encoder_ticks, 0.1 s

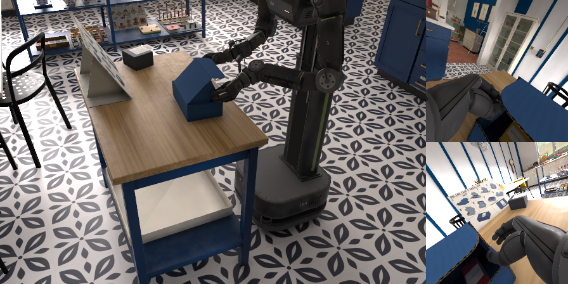R joints -16 17 -37 117 -61 -58 147, 422 -109 893, 81 39 -43, 43 -90 0, 22, tips 13 22 104, 18 57 106, 4 56 105, -11 57 102, -23 59 92. L joints -1 28 -49 112 129 64 -25, 462 112 886, 79 -45 -42, -50 -87 0, 0, tips 15 -33 103, 18 -47 106, 4 -45 105, -10 -49 101, -21 -41 91. Torso joints 802. Base. Camera 1010 1379 1651, -32 -74 -59, -92 39 0
1862,2240,1623,3375,1352,1382,3719,22,13,22,104,18,57,106,4,56,105,-11,57,102,-23,59,92,2042,2365,1490,3319,3521,2777,1759,0,15,-33,103,18,-47,106,4,-45,105,-10,-49,101,-21,-41,91,802,0,0,2048

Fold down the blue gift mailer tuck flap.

1822,2309,1619,3449,1341,1377,3669,39,13,13,104,18,66,106,4,65,105,-11,66,102,-23,68,92,2043,2365,1489,3316,3521,2773,1761,0,11,-46,97,17,-35,101,4,-42,103,-10,-49,101,-28,-42,92,802,0,0,2048
